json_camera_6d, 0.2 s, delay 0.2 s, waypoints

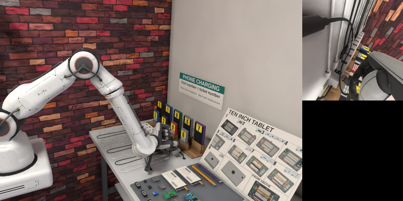R 131 208 1240, 87 13 47, -43 -28 86, 0, tips 23 57 156, 27 73 157, 10 64 89, -14 61 79, -31 60 72. Base. Camera 662, 3 -95 -32
{"arm": {"position": [0.131, 0.208, 1.240], "rotation": [-0.245, 0.951, 0.188, -0.426, -0.279, 0.860], "gripper": 0.000, "thumb": [0.023, 0.057, 0.156], "index": [0.027, 0.073, 0.157], "middle": [0.010, 0.064, 0.089], "ring": [-0.014, 0.061, 0.079], "little": [-0.031, 0.060, 0.072]}, "base": [0.000, 0.000, 0.000]}

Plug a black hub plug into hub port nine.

{"arm": {"position": [0.127, 0.196, 1.231], "rotation": [-0.251, 0.950, 0.187, -0.419, -0.281, 0.864], "gripper": 0.000, "thumb": [0.025, 0.065, 0.152], "index": [0.028, 0.067, 0.154], "middle": [0.010, 0.064, 0.089], "ring": [-0.015, 0.062, 0.079], "little": [-0.031, 0.060, 0.072]}, "base": [0.000, 0.000, 0.000]}
